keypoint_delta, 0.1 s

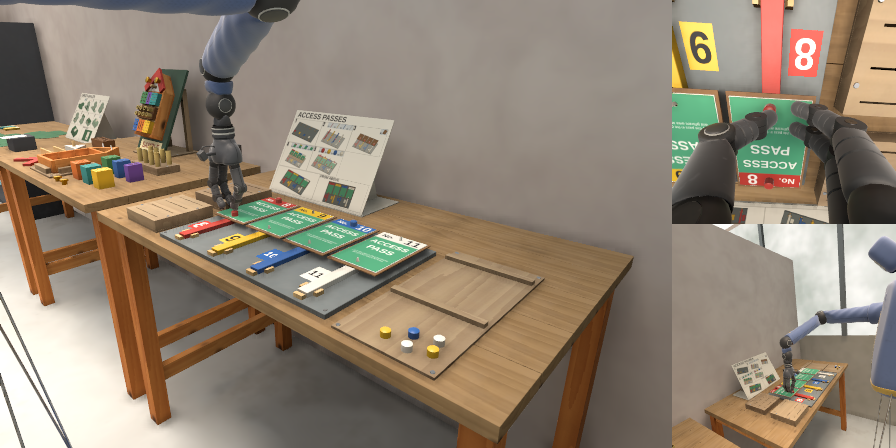R -300 390 1240, 1 100 -1, -73 1 68, 16, tips 0 -20 177, 15 18 178, -15 18 178. Base. Camera 444, 0 35 94, 100 1 0

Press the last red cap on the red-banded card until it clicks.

R508487489507501493490500511t500492502i500505500m500504500 B500500500
